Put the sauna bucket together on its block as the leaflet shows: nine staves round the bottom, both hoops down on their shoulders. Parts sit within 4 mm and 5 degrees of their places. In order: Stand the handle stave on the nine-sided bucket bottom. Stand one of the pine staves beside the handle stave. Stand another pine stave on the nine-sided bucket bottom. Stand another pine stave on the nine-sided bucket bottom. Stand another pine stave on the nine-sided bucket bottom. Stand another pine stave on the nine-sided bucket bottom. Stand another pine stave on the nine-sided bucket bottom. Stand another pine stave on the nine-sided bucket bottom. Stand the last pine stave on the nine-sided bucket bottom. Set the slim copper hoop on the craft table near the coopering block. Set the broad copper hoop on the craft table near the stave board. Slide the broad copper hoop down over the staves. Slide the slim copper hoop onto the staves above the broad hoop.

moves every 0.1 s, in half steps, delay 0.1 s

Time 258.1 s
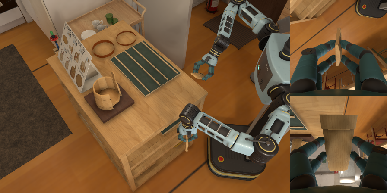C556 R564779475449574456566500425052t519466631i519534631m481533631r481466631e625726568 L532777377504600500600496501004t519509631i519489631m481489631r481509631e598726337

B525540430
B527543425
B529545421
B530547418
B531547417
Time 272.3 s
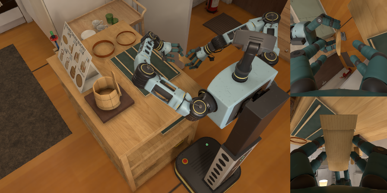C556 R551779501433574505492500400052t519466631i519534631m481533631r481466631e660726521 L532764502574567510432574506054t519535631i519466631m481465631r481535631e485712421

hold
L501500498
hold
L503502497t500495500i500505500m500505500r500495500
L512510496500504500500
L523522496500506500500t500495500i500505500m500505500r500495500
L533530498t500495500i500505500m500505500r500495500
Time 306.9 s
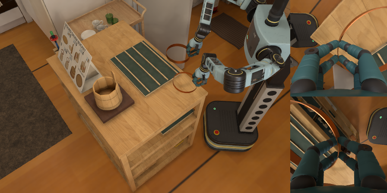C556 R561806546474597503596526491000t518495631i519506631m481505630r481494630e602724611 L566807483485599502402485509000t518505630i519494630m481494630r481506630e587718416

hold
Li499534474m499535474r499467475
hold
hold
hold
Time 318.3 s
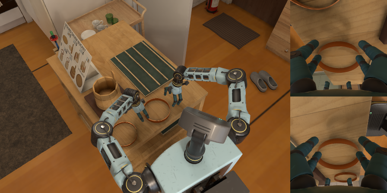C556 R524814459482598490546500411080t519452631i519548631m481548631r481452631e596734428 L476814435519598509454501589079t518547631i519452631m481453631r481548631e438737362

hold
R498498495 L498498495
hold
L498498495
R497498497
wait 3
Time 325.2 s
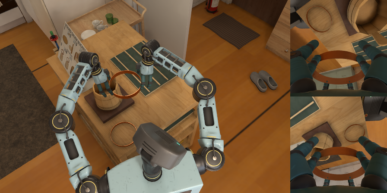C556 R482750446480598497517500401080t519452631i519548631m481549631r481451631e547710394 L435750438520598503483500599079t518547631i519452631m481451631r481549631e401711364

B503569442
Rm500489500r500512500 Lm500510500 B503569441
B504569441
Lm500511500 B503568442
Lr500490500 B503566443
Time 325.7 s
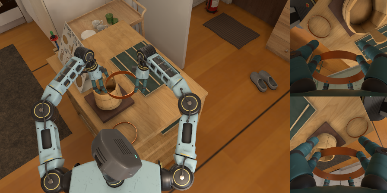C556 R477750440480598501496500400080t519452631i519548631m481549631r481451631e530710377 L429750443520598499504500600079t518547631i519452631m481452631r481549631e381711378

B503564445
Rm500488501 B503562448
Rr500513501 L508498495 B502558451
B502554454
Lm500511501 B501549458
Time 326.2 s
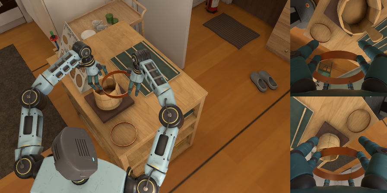C556 R472750437480598505476500403080t519452631i519548631m481549631r481451631e511710364 L425750448520598495524500597079t518547631i519452631m481452631r481549631e365711394

Rr500513500 B501544462
B501539467
Rm500488500 Lr500490501 B501533472
B500527477
Rm500487500 Lr500489501 B500520483
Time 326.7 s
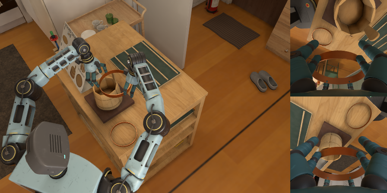C556 R468750435481598508463500407080t519452631i519548631m481549631r481452631e497710357 L423750453519598492537500593079t518547631i519452631m481451631r481548631e357711407

B500513488
B500506494
hold
Rr500514501 Lr500489500
hold
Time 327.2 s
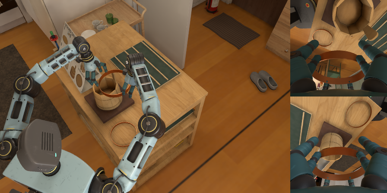C556 R467750434482598508460500408080t519452631i519548631m481549631r481451631e493710355 L423750454519598492540500592079t518547631i519452631m481451631r481548631e355711410

Lm500512500
hold
Rm500487501r500514500
hold
hold
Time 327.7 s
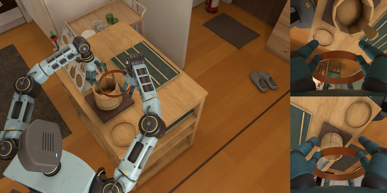C556 R467750434481598508460500408080t519452631i519548631m481549631r481452631e493710355 L423750454519598492540500592079t518547631i519452631m481452631r481548631e355711410

B501502500
Rm500486500 B505510501
Rr500514500 B513524501
Lm500513501 B520537502
B524545503
B525548504
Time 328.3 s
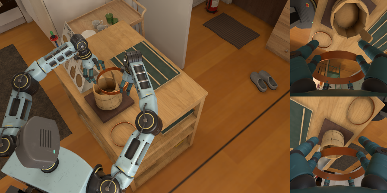C556 R462749441481598509460501408080t519452631i519548631m481549631r481452631e486710364 L418749460518598492540500592079t518547631i519452631m481452631r481548631e348712418

Rm500486501 B523544503
B518535502
B511520501
hold
Rm500485500 Lr500488501
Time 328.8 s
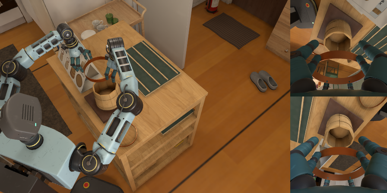C556 R443750461482598508461500408080t519452631i519548631m481548631r481452631e472710381 L399750480519598492539500592079t518547631i519452631m481452631r481548631e332711434

Rr500515500
hold
hold
hold
hold
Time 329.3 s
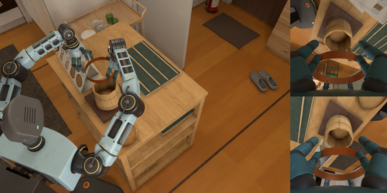C556 R445750460481598508461500408080t519452631i519548631m481548631r481452631e471710381 L401750478519598492539500592079t518547631i519452631m481452631r481548631e332711434

Lm500513500
hold
hold
hold
hold
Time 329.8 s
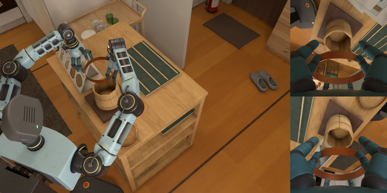C556 R445750460481598508461500408080t519452631i519548631m481548631r481452631e471710381 L401750478519598492539500592079t518547631i519452631m481452631r481549631e332711434

R491514501 L504514495
R493532502 L506532496r500487500
R492556503r500516500 L505558498
R492576503 L505576498
R490592503 L505592498
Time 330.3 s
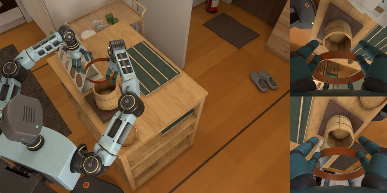C556 R445754460481598508461500408080t519452631i519548631m481548631r481452631e472711382 L401754479519598492539500592079t518547631i519452631m481452631r481548631e332713435

R489600500 L504600495
R488604498 L503604493
R489600496 L502600490
R489584496 L502584490
R491564496m500485500 L504564491
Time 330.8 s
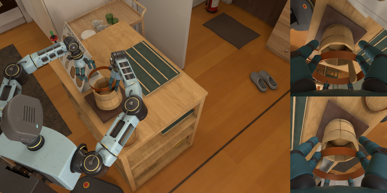C556 R444773461481598508461500408080t519452631i519548631m481548631r481452631e475719382 L400773480518598492539500592079t518547631i519452631m481451631r481548631e329721437

R491538496 L504538491
R493518497 L505518491m500514500
hold
hold
hold
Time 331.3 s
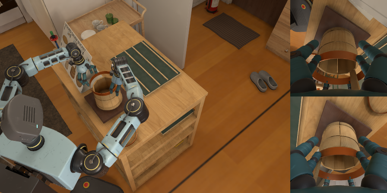C556 R444782460481598508461500408080t519452631i519548631m481548631r481452631e476723382 L400782479519598492539500592079t518547631i519452631m481452631r481548631e328725438

Rr500516500
R492500499 L505500493
R493510497 L511508487
R494522493 L515520482
R494540493 L518536481m500514501
R491552496m500484500 L515550484
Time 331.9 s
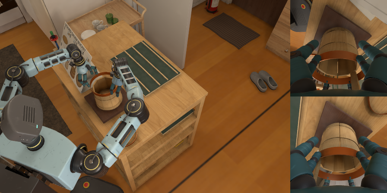C556 R445784460482598508461500408080t519452631i519548631m481549631r481452631e477724382 L401784478518598492539500592079t518547631i519452631m481452631r481548631e328725438

R490562498r500517501 L511560487499500497500
R487564499 L511564489
R487566501 L510566491r500486501
R487566501r500517500 L510566491
R487566499 L510566491
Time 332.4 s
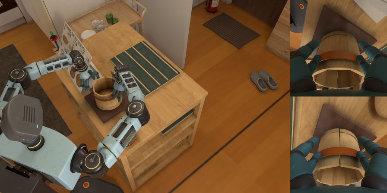C556 R445796460482598508461500408080t519452631i519548631m481549631r481452631e477729382 L401796478519598492539501592079t518547631i519452631m481452631r481549631e328731438

R487564499 L511566489
R487562499m500483500 L511564489
R487558501 L511558489
R487548499 L510546491
R487536499 L511534489
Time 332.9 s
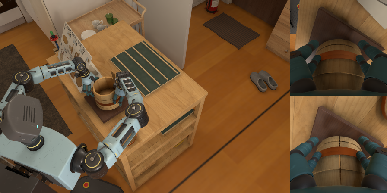C556 R445809460482598508461500408080t519452631i519548631m481549631r481452631e476735383 L401809478519598492539501592079t518547631i519452631m481452631r481549631e330737438

R489524500 L513524490
R487518499 L511518489
R487512501 L511512489
Lr500485500
Rm500482500 Lm500514500
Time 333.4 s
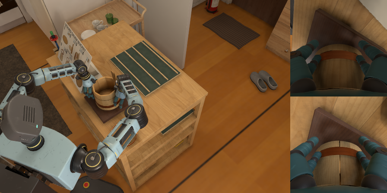C556 R445814459482598508461500408080t519452631i519548631m481549631r481452631e475738384 L401814478519598492539500592079t518547631i519452631m481452631r481549631e331740438

L512500492
Lm500514500
hold
R489500500r500517499 L510498491
R499498497 L498496495501498498500
R509494493 L484490496501494498500
R515482489m500482500 L476470489501484498500
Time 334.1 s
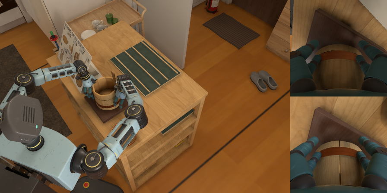C556 R445814459481598508461500408080t519452631i519548631m481548631r481452631e475738384 L401814478519598492539500592079t518547631i519452631m481452631r481548631e330740438

R520462486r500514500 L472444478500474500500r500486500e451458505
R518436488m500491500r500507500e518464488 L472420466500464500500r500491500
R515416489m500498500r500499501 L474404458500458500500m500501500r500498500
R513400490m500512500r500489501 L476394452498456499500m500491500r500510500
R513396490m500515500r500486500 L483390444497456501500m500488500r500512500
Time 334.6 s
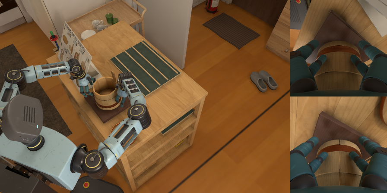C556 R448806458481598509461501408080t519452631i519548631m481532631r481467631e479734381 L396804474521598496522499598079t518547631i519452631m481465631r481535631e320732438

R518402477498498499500m500514500 L499394431499466502500r500511500
R525418458499498497500 L520402415499480504500m500494499
R532454433497496497500r500497500 L539412404500494506500
R538488412498494495500r500498500 L552422394499502508500m500498500
R541516400496492494500 L560436388499508508500
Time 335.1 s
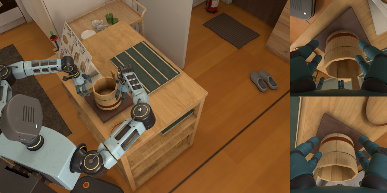C556 R452789453482598508462501408080t519452631i519548631m481547631r481453631e485725375 L397784461520598501502499600079t518547631i519452631m481453631r481547631e314720436

R541528394496492494500 L564450385501510509500
R539534393494490493500 L564480383501512509500
R539534393495490492500 L563512387501512509500
R539534393497490492500 L558546394499512508500
R539536393497492492500e534504417 L555572403499512508500
